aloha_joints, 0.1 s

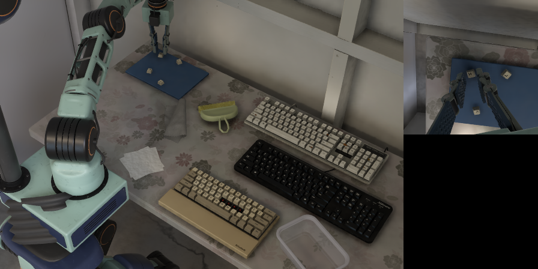R joints -31 69 -28 38 27 75 -9, 679 270 47, 3 2 -100, 39 -92 -1, 23. Torso joints 252. Base. Camera -599 -873 1332, 56 42 -71, 60 -80 0
[-0.543, 1.209, -0.488, 0.658, 0.478, 1.308, -0.155, 0.17, 0.252, 0.000, 0.000, 0.000]

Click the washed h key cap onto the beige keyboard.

[-0.545, 1.210, -0.491, 0.666, 0.481, 1.300, -0.133, 0.17, 0.252, 0.000, 0.000, 0.000]
